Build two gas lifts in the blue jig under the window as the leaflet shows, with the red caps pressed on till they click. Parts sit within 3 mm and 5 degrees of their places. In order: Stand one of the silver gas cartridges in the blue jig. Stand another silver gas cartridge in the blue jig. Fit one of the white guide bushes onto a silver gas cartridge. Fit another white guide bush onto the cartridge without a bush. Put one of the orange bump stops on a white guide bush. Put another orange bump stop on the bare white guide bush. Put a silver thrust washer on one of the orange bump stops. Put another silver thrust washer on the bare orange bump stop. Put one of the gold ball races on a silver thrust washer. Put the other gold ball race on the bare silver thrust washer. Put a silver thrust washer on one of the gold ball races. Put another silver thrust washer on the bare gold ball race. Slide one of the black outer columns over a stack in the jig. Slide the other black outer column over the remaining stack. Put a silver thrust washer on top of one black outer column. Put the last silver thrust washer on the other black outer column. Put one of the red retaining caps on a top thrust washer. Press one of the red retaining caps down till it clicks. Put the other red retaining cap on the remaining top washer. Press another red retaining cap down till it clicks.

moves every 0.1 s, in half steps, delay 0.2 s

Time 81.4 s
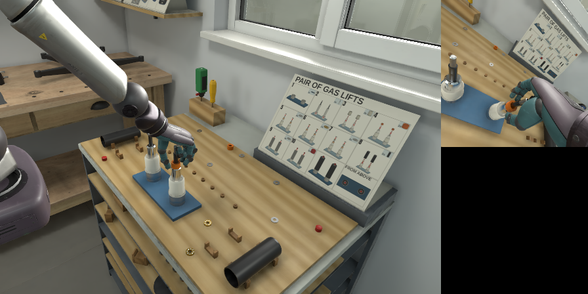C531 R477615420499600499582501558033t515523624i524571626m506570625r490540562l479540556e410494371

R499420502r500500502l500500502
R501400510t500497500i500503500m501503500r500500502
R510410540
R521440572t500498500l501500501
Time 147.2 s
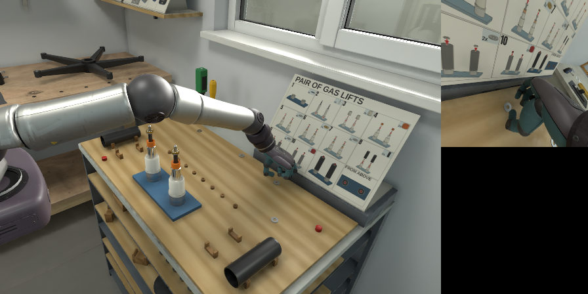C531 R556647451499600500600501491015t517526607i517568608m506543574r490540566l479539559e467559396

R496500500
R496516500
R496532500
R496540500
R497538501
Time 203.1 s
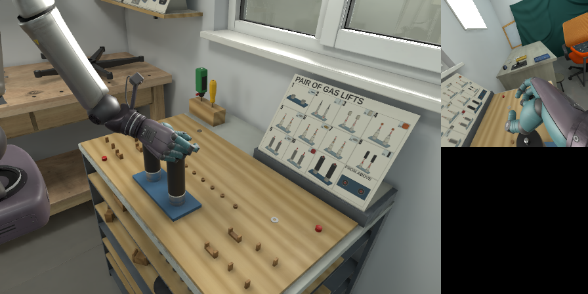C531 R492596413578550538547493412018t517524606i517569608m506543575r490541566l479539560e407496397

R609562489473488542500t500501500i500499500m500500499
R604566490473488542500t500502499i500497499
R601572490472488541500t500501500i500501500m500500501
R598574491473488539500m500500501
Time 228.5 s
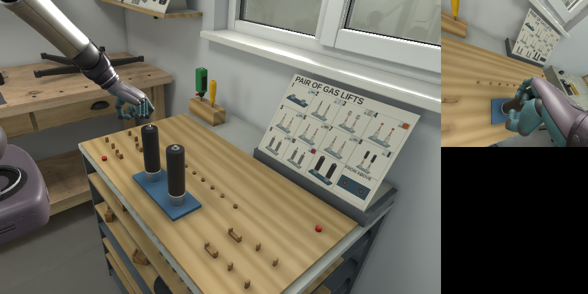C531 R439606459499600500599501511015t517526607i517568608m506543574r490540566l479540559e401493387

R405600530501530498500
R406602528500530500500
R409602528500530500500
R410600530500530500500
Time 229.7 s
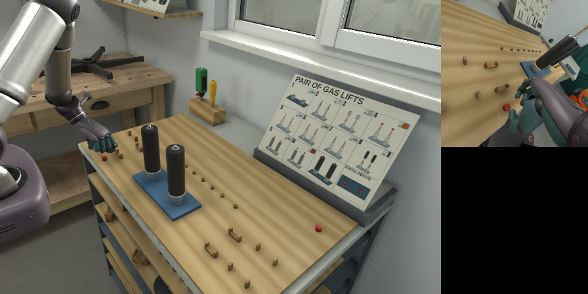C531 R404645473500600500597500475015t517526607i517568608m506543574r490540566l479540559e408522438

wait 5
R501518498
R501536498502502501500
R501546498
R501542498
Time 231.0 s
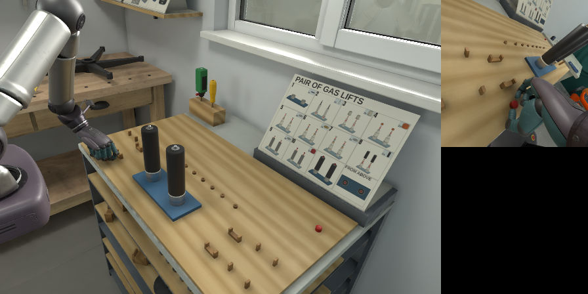C531 R404654474500600501597501474015t517526607i517568608m506543574r490540566l479540559e408528443

hold
Ri500495500
Ri501495500
Rt500501500i501495500
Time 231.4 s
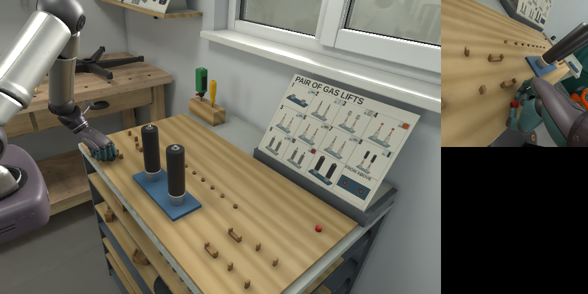C531 R404654474500600501597501474009t517530607i518564608m506543574r490540566l479540559e408528443

Rt500502500i501495500
Rt500499499i500499499
Rt500502498i500497498m500500498r500500498l500500498
Rt501503497i501497497m500500497r500500497
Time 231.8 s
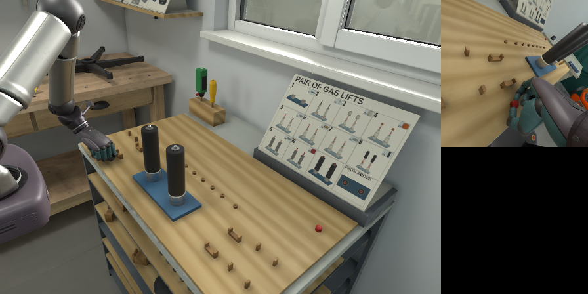C531 R404654474500600501597501474006t517531607i518560609m506543574r490540566l479540559e408528443

Rt501505498i501495498m500500497l501500497
Rm500500497r500500497
Rm500500497r500500497l501501498
Rt500503499m500500497l500500498
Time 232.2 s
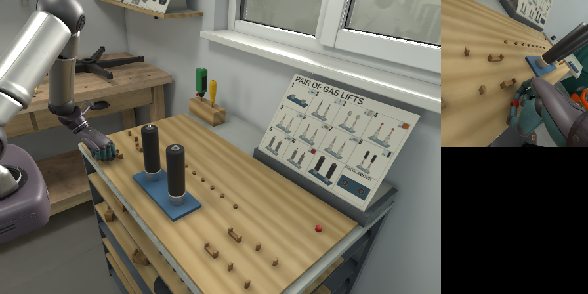C531 R404654474500600501597501474005t518532605i519560608m506543571r490540563l479540557e408528443

Rm500500497r500500497l500500498
hold
R501496498m500500497r500501497l500501498
R501490498
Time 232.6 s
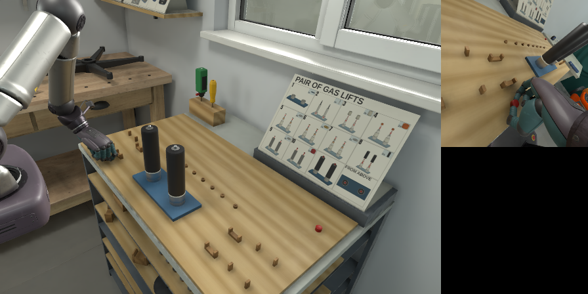C531 R404654474500600501597501474004t518532606i518560608m506543567r490540560l479540554e408528443

R502478497
R513462491m500501498r500501498l500501498
R524446484
R547426475501498498500
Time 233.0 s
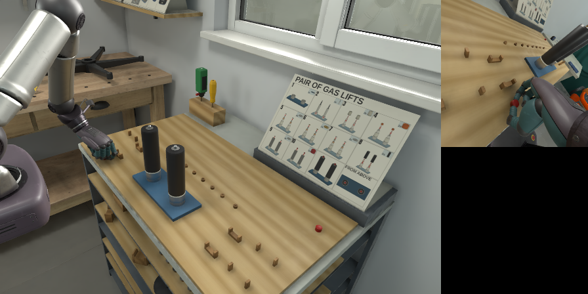C531 R404652474499600501597501474004t518532606i518560608m507543564r490541558l478541553e409527442

R563410469500496500500i501494497m500501499r500502499
R575398464500494500500
R580392463
R582390464500494500500
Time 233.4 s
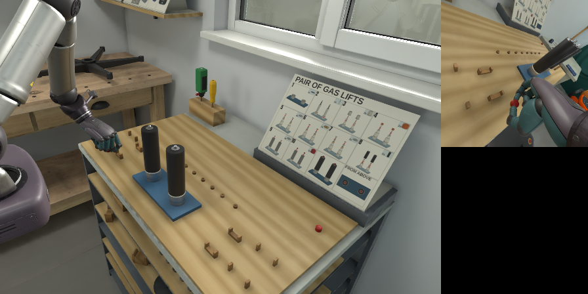C531 R412641470500600501597501475005t518532606i518560608m506545562r490542556l478542551e411518434

R582388464
R581386466500494500500
R581386466498494499500
R582388464
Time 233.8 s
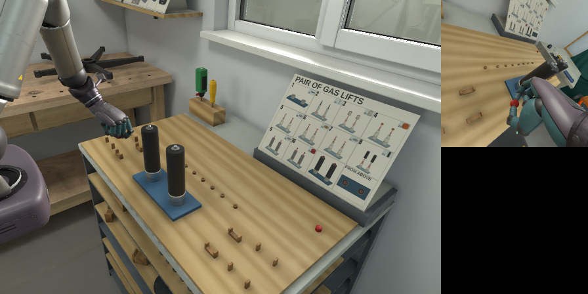C531 R426621464499600501598501479005t518532606i518560608m506545562r490543556l478542551e412503411

R585392459501494498500
R589404450
R591420439501496498500
R585450433
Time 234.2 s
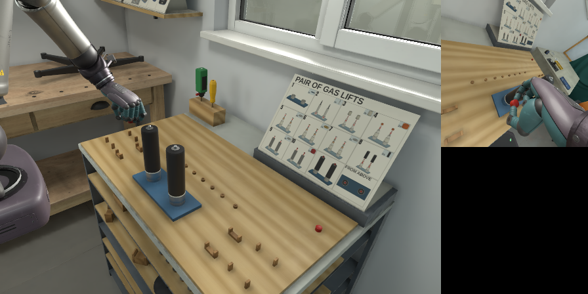C531 R439604459500600501598501482005t518532606i518560608m506545562r490543556l478542551e406495393

R572478435
R553502446
R534516462
hold
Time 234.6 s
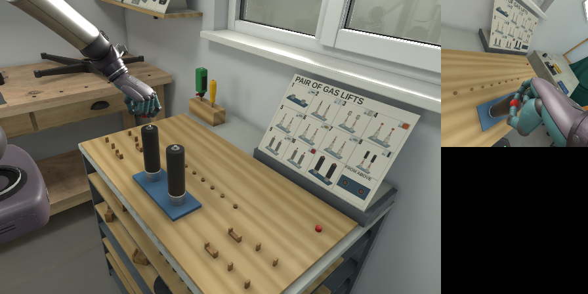C531 R451598450500600501598500483005t518532606i518560608m506545562r490543556l478542551e401492386

R506510490
hold
hold
hold
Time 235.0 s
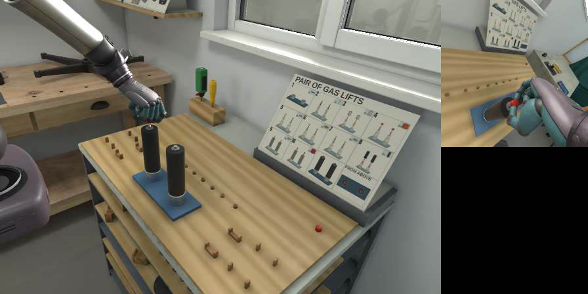C531 R454601447500600501598500483005t518532606i518560608m506545562r490543556l478542551e401492385

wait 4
R499500497
R498504496499498502500
R499506494
R499508494
R500510496
R499510497
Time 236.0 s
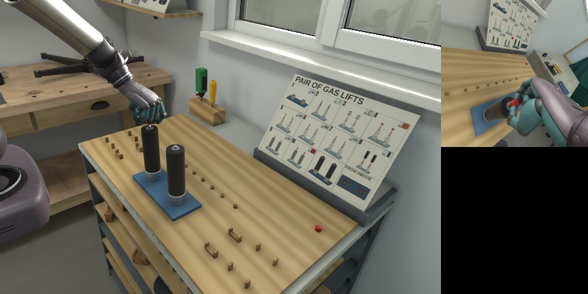C531 R454601447500600500599500483005t518532606i518560608m506545562r490543556l478542551e402492385

R499512497
R499510497
R499508497
hold
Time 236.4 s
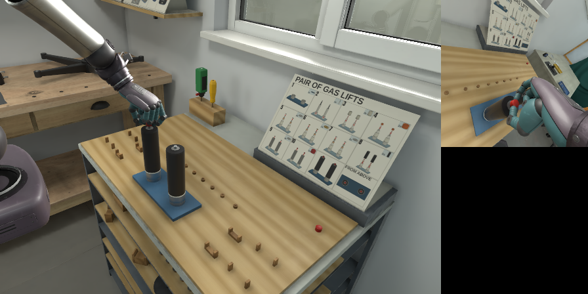C531 R454603446499600500599501483005t518532606i518560608m506545562r490543556l478542551e403493386

hold
hold
Rt500501500i501495498
Ri500498499
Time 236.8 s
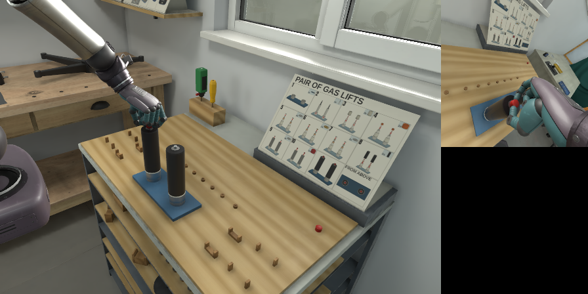C531 R454604446499600500599501483005t518532606i518560608m506545562r490543556l478542551e403493386

R499498497t500499500i500501500
Rt500497499i500503500
Rt500496500i500503500
Rt500497500
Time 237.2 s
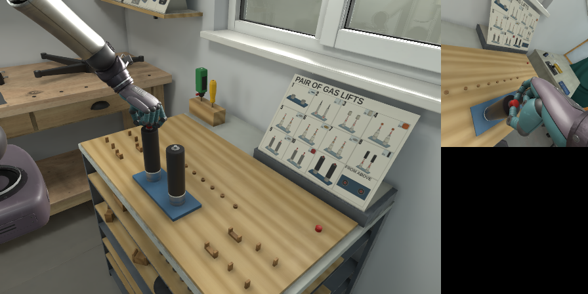C531 R454604446499600500599501483007t518531607i518562608m506545562r490543556l478542551e403493386

Rt500499500i500502500m500499503r500498502l500499502
Ri499501500m500498507r500499504l500499503
Rm500499508r500497505l501498506
R498496499t499501500m500499507r500499506l500499504
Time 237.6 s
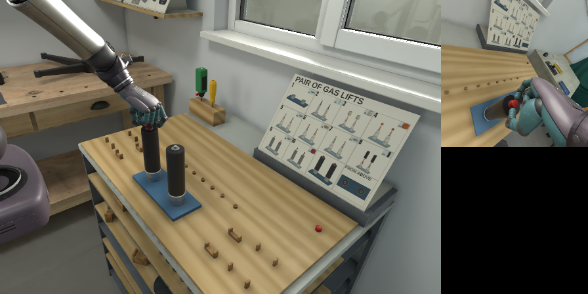C531 R454604446499600500599501483011t518528606i518565608m506544564r490542557l478541552e403493386

R498492499m500500505l500500503
R498488499r500501503l500500502
R497486498m500501502r500500502
R497488498r500500502
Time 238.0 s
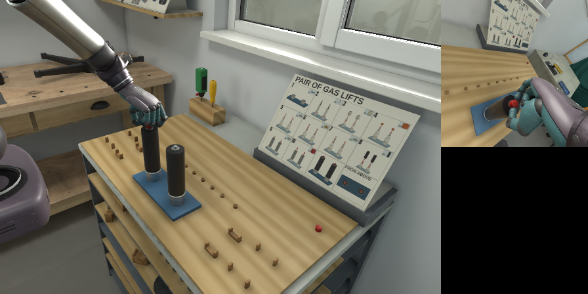C531 R454603447499600500599501483010t517529606i517565608m506543573r490540563l478540557e403493386

R494488498l501500501
R492490497
R489492498
R488496497l500499501
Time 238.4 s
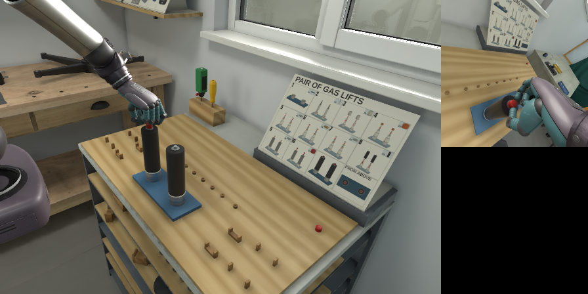C531 R453602447499600500599501483010t517529606i517565608m507544574r490541565l479540559e402493385

R487498499
R487500499
R487502499
R489506498
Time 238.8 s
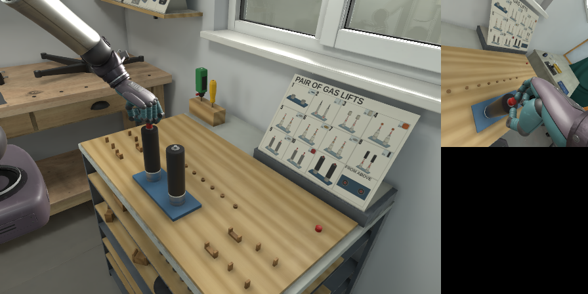C531 R451601447499600500599501483010t517529606i517565608m507544574r490541566l479539560e401492384

R494508498
R497512498i500500499
R499514497
R498516496
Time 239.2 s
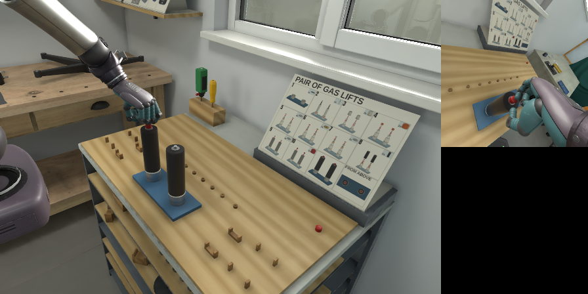C531 R450602447500600500599500483010t517529606i518565608m507544574r490541566l479539560e400492385

R498516496i500501502
hold
hold
Ri499502504
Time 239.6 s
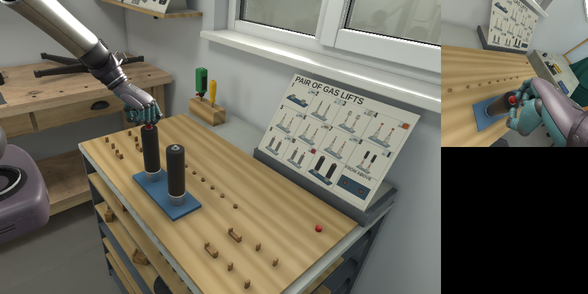C531 R450602447501600501599500483010t517529606i518564605m507544574r490541566l479539560e401492385

R498500499499500502500i499502505
hold
Ri499502505
R499504497i499502504
hold
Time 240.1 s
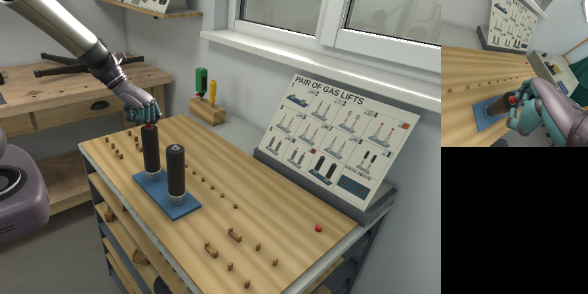C531 R450602447501600500599499483010t517529606i518564607m507544574r490541566l479539560e401492385

Ri499503503
R500500496501500503500t500497500i499507502
R508484491
R525468483i499507502
R559460466
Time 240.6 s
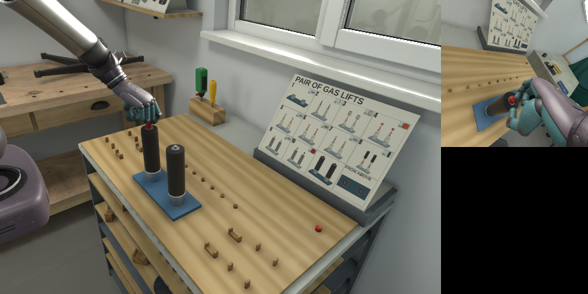C531 R450601447501600500599500483011t517528606i517565608m507544574r490541566l479539560e400492385

R591466454i500499498
R618484445i501496497
R632506444
R638524443
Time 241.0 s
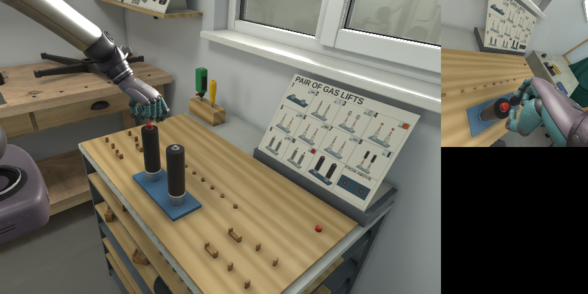C531 R457597443500600500599501483017t517526606i516572610m507544574r490541566l479539560e398491382

R640536444500502500500
R639546446
R638552447
R636556449500500500500
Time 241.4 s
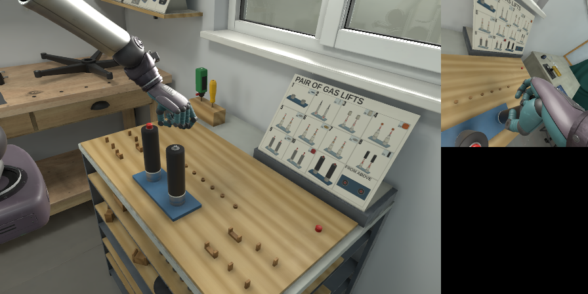C531 R478599435499600500599501483015t517526606i517568607m507544574r490541566l479539560e406493382

R634558450
R634560450
R633560451
R633562451
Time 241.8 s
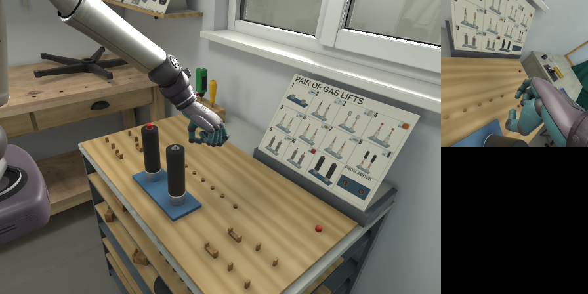C531 R500607427498600500598502483015t517526606i517568607m507544574r490541566l479539560e421499384

R633562454
R633562451
R633562451
R633562451
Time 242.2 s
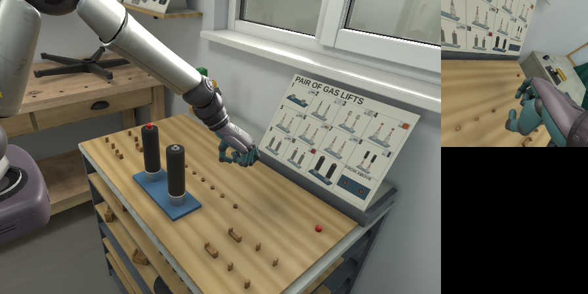C531 R521617420498600500599502483015t517526606i517568607m507544574r490541566l479539560e438509383

R633564451
R632562453e585612478
R632562453e579620479
R632560453e574632481
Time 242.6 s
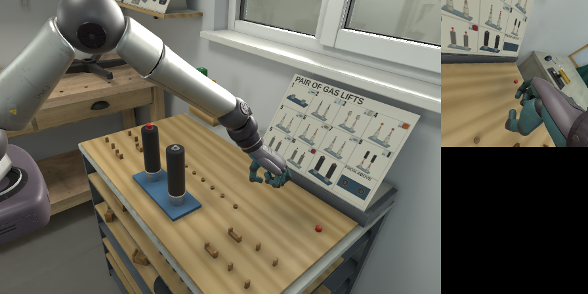C531 R542627412498600500599502483015t517526606i517568607m507544574r490541566l479539560e453523379

R626560454e568642482
R615556457e558644491
R596552461e546634503
R568546472
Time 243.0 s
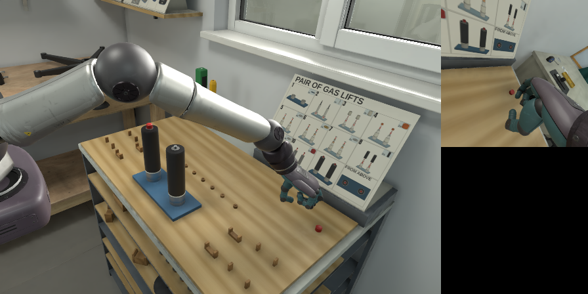C531 R563637404498600500599502483015t517526606i517568607m507544574r490541566l479539560e465542375

R540538482
R518524495
R506512499
hold
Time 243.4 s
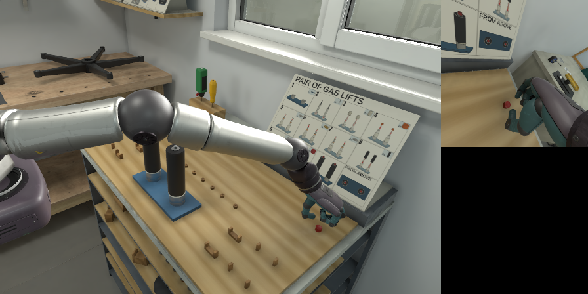C531 R576645399498600500599502483015t517526606i517568607m507544574r490541566l479539560e470561375

R497500501500500500500
hold
hold
hold
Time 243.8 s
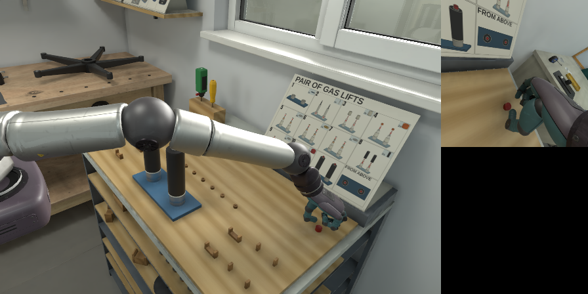C531 R577647399498600500599502483015t517526606i517568607m507544574r490541566l479539560e471563375

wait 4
R496496502
hold
hold
hold
R495514504501500498500
R494530506
R494540506499500497500
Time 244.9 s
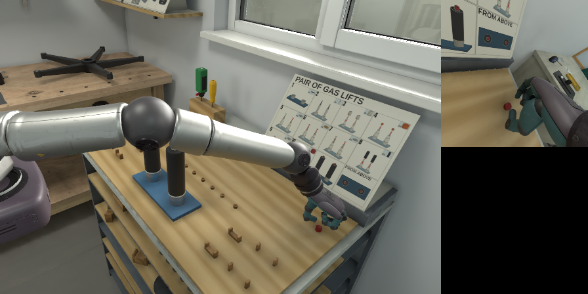C531 R577646399498600500599502483015t517526606i517568607m507544574r490541566l479539560e471563376

R495536504
R496524502
hold
hold
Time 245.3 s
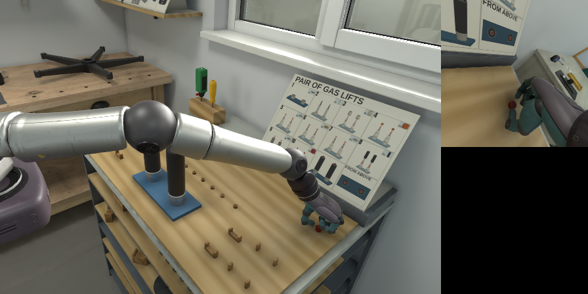C531 R577652400499600500599501483015t517526606i517568607m507544574r490541566l479539560e471566376

Rt500503500i500495500
hold
Rt500503500i500495500
Rt500503500i500495500
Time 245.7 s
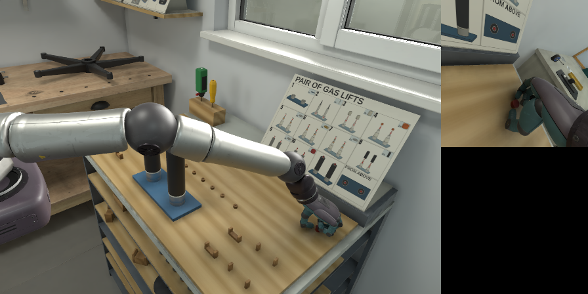C531 R577654400499600500599501483014t517527606i517567607m507544574r490541566l479539560e471566377

Ri500495500
Rt500503500i500495500
Rt500499499i500499499
Rt500502498i500498498m500500498r500500499l500501499
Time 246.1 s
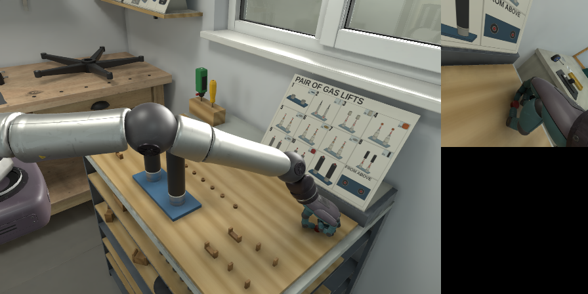C531 R577654400499600500599501483007t517530607i518560608m507544574r490541566l479539560e471566377

Rt501503498i501497498m500500497r500500497l501500497
Rm500500497l501501497
Rt501504499i501495498m500500497r500500497
Rt500503499m500500497r500500497l501500498
